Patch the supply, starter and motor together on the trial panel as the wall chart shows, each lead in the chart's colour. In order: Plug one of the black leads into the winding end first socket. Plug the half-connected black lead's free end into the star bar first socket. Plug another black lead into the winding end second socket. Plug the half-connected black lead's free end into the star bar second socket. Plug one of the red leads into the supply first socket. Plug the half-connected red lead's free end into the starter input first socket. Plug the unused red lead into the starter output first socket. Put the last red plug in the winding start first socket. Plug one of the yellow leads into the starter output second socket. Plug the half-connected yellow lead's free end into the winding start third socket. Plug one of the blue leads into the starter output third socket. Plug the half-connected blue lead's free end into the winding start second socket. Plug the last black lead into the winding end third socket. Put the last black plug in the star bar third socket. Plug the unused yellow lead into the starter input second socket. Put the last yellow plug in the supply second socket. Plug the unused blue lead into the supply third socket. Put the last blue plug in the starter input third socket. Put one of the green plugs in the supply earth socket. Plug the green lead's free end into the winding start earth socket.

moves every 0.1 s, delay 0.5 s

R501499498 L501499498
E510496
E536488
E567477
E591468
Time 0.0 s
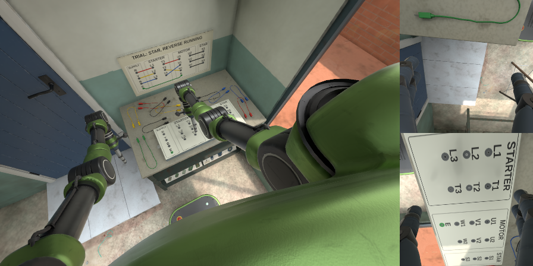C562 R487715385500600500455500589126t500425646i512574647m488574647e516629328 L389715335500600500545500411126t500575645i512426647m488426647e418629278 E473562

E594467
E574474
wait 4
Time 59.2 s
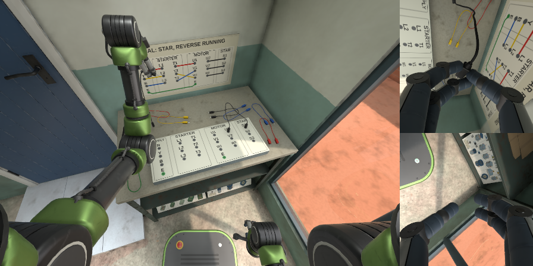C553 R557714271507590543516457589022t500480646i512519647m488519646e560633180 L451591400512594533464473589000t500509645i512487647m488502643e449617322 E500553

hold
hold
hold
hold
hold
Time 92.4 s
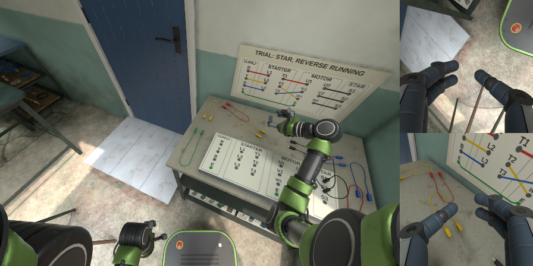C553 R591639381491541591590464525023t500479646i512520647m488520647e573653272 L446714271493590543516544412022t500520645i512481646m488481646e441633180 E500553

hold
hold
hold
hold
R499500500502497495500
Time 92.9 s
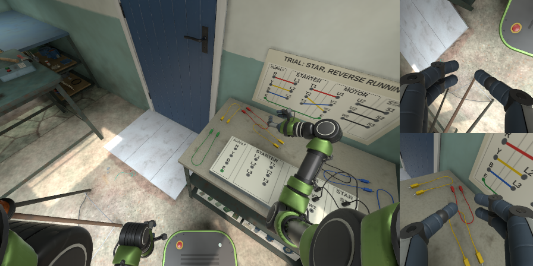C553 R591639381491541591590464525023t500479646i512520647m488520647e573653272 L447714271493590543516544412022t500520645i512481646m488481646e441633180 E500553

R499501502505494489500
R499503506509490481500
R499505510512486475500
R498509515513482470500
R497513520514479466500
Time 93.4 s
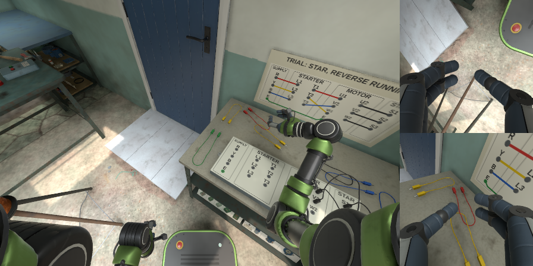C553 R591639381491541591590464525023t500479646i512520647m488520647e573653272 L447714271493590543516544412022t500520645i512481646m488481646e441633180 E500553

R495517526514478463500
R494520531514477462500
R494522537513476461500
R493525540512475461500
R493527542511475461500
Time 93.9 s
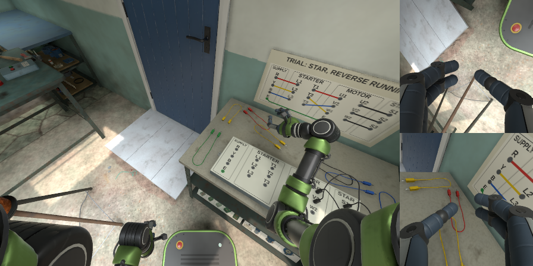C553 R591640384488533593575441531023t500479646i512520647m488520647e573653272 L447714271493590543516544412022t500520645i512481646m488481646e441633180 E500553

R492528543510475461500
R491529543510475461500
R491529543510475460500
R490530542509475460500
R491529540509476460500
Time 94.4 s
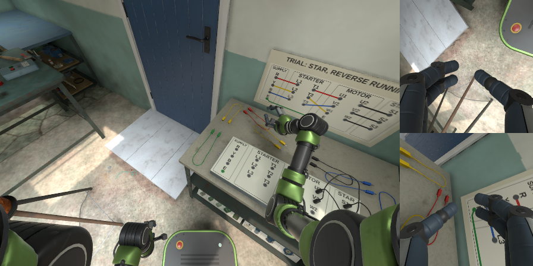C553 R589648397473526593527410533023t500479646i512520647m488520647e574650279 L447714271493590543516544412022t500520645i512481646m488481646e441633180 E500553

R491528538508475461500
R491527535508475461500
R492526532507474461500
R492526528507475461500
R493523522506476464500
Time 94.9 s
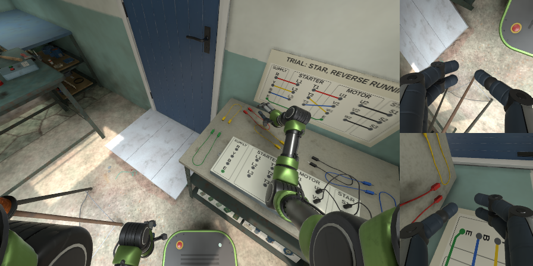C553 R586660413457532585469407519023t500479646i512520647m488520647e574644290 L447714271493590543516544412022t500520645i512481646m488481646e441633180 E500553

R493521517505479468500
R495516513504483475500
R496512509503487481500
R497507505502492488500
hold
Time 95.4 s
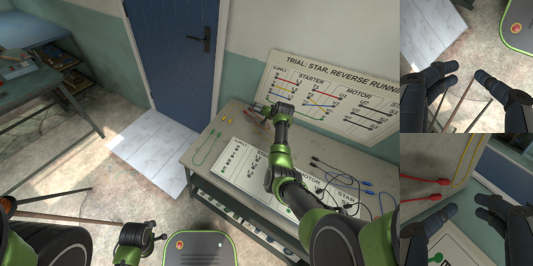C553 R583671426450548572425434492023t500479646i512520647m488520647e573637302 L447714271493590543516544412022t500520645i512481646m488481646e441633179 E500553

hold
hold
hold
R500504504500501500500
R500510508
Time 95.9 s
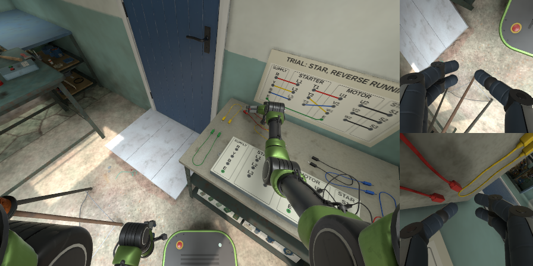C553 R581678432452561564412463470023t500479646i512520647m488520647e572633307 L447714271493590543516544412022t500520645i512481646m488481646e441633179 E500553

R500515511500502499500
R500517512
R498517511501502499500
R496517510
R496516507
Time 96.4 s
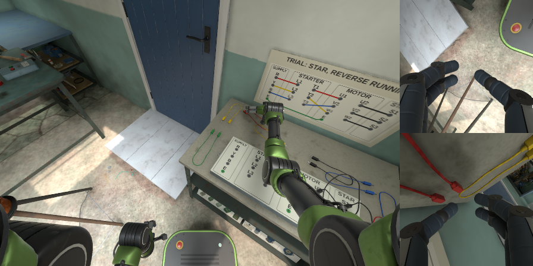C553 R581679432453561564412465469023t500479646i512520647m488520647e571633307 L447714271493590543516544412022t500520645i512481646m488481646e441633179 E500553

R497512504
R498508501
hold
hold
Rt500503501i500496500m500496500
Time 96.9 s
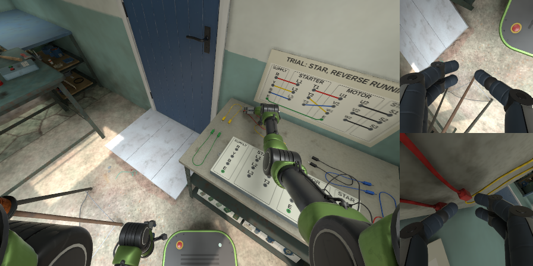C553 R580686437455562565411466470023t500479646i512520647m488520647e572627313 L447714271493590543516544412022t500520645i512481646m488481646e441633179 E500553

R499503499t500504501i500495500m500495500
Ri500495500m500495500
Rt500505500i500495500m500495500
Rt500505500i500495500m500495500
R499502498t500505500i500495500m500495500
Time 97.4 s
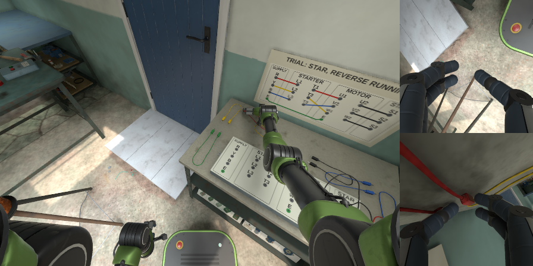C553 R580688438455561565411466470022t500480645i512520647m488520647e572624316 L447714271493590543516544412022t500520645i512481646m488481646e442633180 E500553

Rt500499500i500499500m500494500
Rt500499500m500494500
Rm500494500
Rt500505498i500494498m500496498
Rt500518491i500484493m500488493
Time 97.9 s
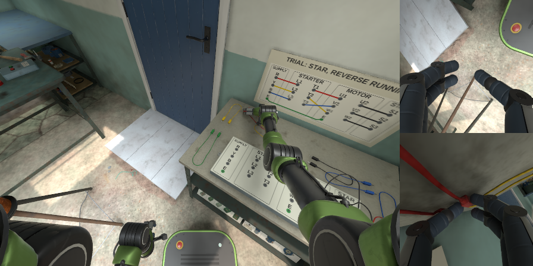C553 R580688438455561565411466470008t500488645i512513647m488513647e572623316 L447714271493590543516544412022t500520645i512481646m488481646e442633180 E500553

Rt500528483i500475488m500480488
Rt500529481i500471485m500480488
Rt500525484m500485491
R499501498t500524485i500470484
Rt500523486
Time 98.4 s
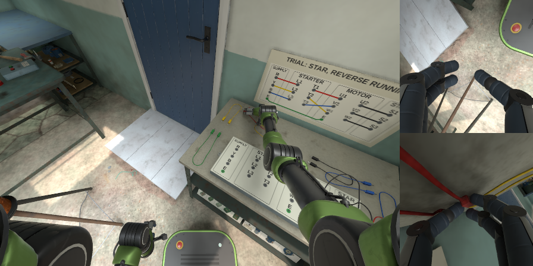C553 R580689438455561565411466470003t500489645i512513647m488505646e572623316 L447714271493590543516544412022t500520645i512481646m488481646e442633180 E500553

R499502498
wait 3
R500494498496498495500
R500484497493496490500
R501468496488493482500t500523487i500469483
R502452494486491476500t500518491i500473486m500491495
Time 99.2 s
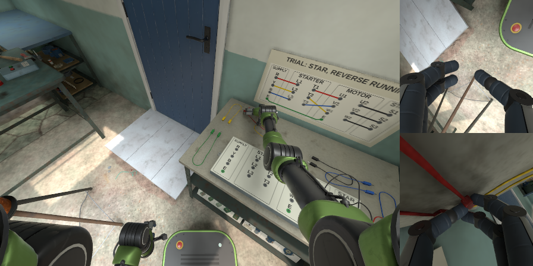C553 R580689438455561565411466470000t500494642i512514647m488498642e572623316 L447714271493590543516544412022t500520645i512481646m488481646e442633180 E500553

R504438490484491472500t500513495i500477489m500495497
R505428486483492470500t500515493i500476488m500494496
R507422483484494470500t500518490i500474486m500491494
R506419481485495472500t500522488i500471485m500488493
R507420480487496473500t500524485i500469482m500486491
R507420478488497474500m500487492
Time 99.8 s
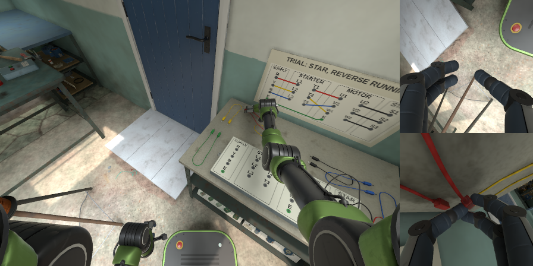C553 R580682437461573556408476468000t500494642i512514647m488498642e570623316 L447714271493590543516544412022t500520645i512481646m488481646e441633179 E500553

R507421477489498475500t500523486i500468482m500487492
R507421476489498476500
R507422475489499477500
R507422475490499477500
R507422475490499476500
